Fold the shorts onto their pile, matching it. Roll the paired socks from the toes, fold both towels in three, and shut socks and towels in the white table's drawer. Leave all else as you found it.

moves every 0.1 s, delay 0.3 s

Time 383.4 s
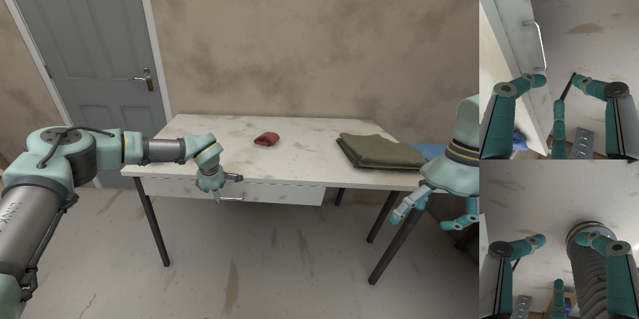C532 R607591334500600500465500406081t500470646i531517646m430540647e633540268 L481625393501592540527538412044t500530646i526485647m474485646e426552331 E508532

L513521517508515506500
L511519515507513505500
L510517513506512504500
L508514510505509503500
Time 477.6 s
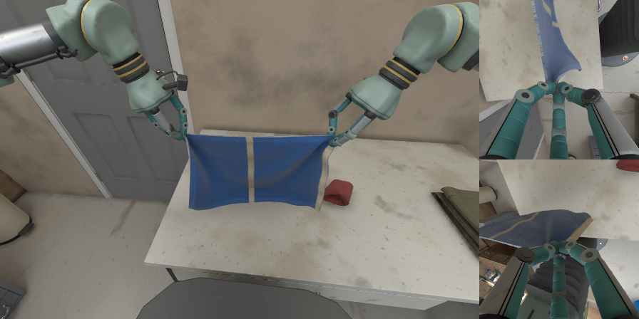C542 R557575350457590502562531428000t500494647i505502647m490506648e620536290 L464575355534594503522495403000t500505647i507492648m495497648e391531309 E506542

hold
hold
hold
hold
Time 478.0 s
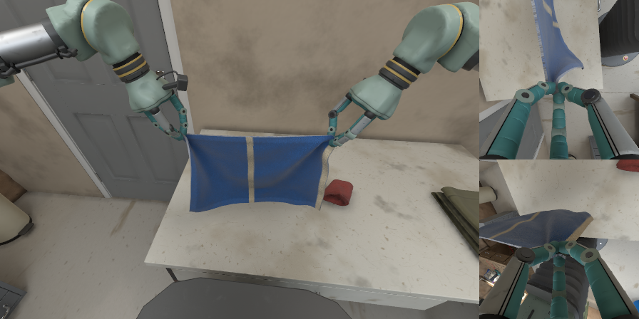C542 R557575349457590502562531428000t500494647i505502647m490506648e620536290 L464575355534594503522495403000t500505647i507492648m495497648e391531309 E506542

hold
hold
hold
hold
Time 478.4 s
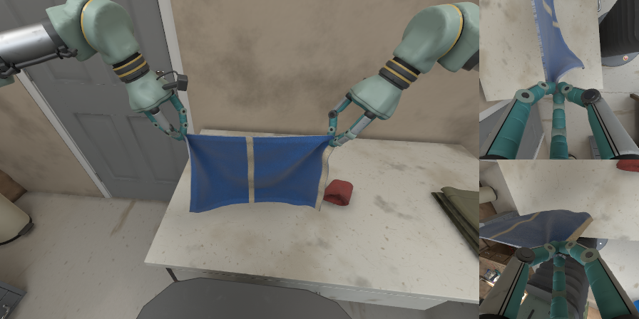C542 R557575350457590502562531428000t500494647i505502647m490506648e620536290 L464575355534594503522495403000t500505647i507492648m495497648e391531309 E506542

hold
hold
B500506494
B500517482
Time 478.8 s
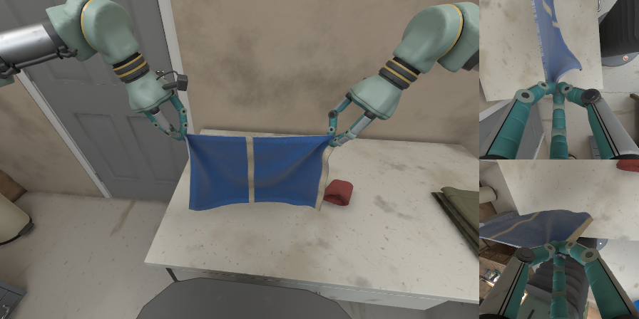C542 R557575350457590502562531428000t500494647i505502647m490506648e620536290 L464575355534594503522495403000t500505647i507492648m495497648e391531309 E506542

R498498499500500499500 B500532466
B500544453
B500554443
B501559438
